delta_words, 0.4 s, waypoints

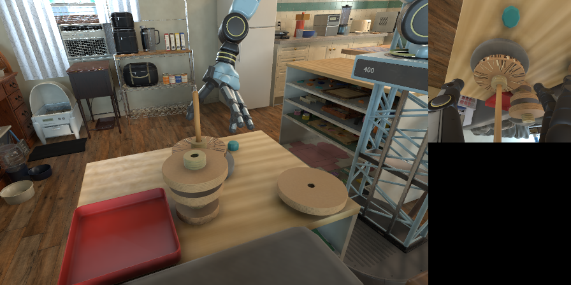R -19 287 706, -27 90 -35, 78 0 -62, 150, tips 0 -88 176, 30 125 157, 0 85 178, -30 124 157. Base. Camera 431, -1 46 89, 100 3 0

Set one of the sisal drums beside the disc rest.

R left 28 down 36 near 36 tipaway 0 close 30t500514500i500499500m500483500r500500500 B500500500
